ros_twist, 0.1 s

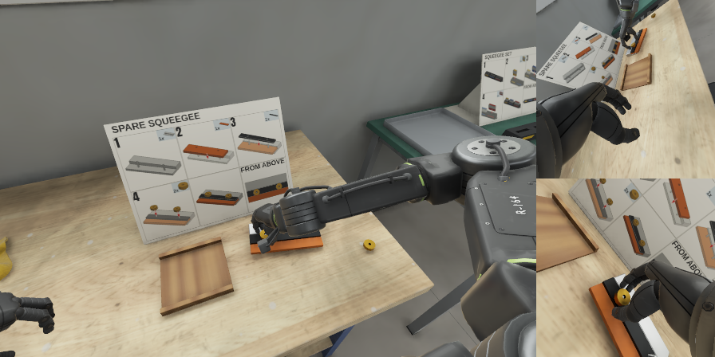R 450 -139 917, 0 0 -100, 97 25 0, 34, tips 11 16 105, 20 63 106, 5 63 105, -8 34 54, -18 33 48. L 342 270 1011, 0 0 -100, -57 82 0, 34, tips 12 -16 104, 20 -62 105, 5 -62 105, -8 -34 56, -18 -33 50. Base. Head -20 43. Camera 130 -28 1423, 69 -25 -68, -34 -94 0

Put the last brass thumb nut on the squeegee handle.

right_twist: {linear: {x: -0.004, y: -0.002, z: 0.026}, angular: {x: 0.00, y: 0.00, z: 0.00}}
right_gripper: {position: 0.036}
right_thumb: {thumb_x: 0.010, thumb_y: -0.022, thumb_z: -0.001}
right_index: {index_x: 0.001, index_y: 0.011, index_z: -0.001}
right_middle: {middle_x: 0.000, middle_y: 0.011, middle_z: 0.000}
right_ring: {ring_x: 0.000, ring_y: 0.000, ring_z: 0.000}
right_little: {little_x: 0.000, little_y: 0.000, little_z: 0.000}
left_twist: {linear: {x: 0.000, y: 0.000, z: 0.000}, angular: {x: 0.00, y: 0.00, z: 0.00}}
left_gripper: {position: 0.034}
left_thumb: {thumb_x: 0.000, thumb_y: 0.000, thumb_z: 0.000}
left_index: {index_x: 0.000, index_y: 0.000, index_z: 0.000}
left_middle: {middle_x: 0.000, middle_y: 0.000, middle_z: 0.000}
left_ring: {ring_x: 0.000, ring_y: 0.000, ring_z: 0.000}
left_little: {little_x: 0.000, little_y: 0.000, little_z: 0.000}
cmd_vel: {linear: {x: 0.000, y: 0.000}, angular: {z: 0.00}}
head: {pan: 0.00, tilt: 0.00}
